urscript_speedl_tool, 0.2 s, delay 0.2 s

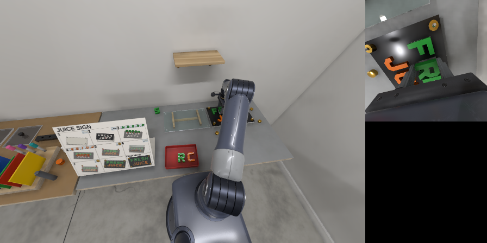R 297 699 667, 0 100 0, -12 0 99, 55. Base. Head -8 52. Camera 749, 0 79 61, 100 0 0

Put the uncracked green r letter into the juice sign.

speedl(in_tool([0.002, -0.001, 0.018, 0.00, 0.00, -0.02]), a=5)
rq_move(141)
set_base([0.000, 0.000, 0.00])
set_head([0.00, 0.00])
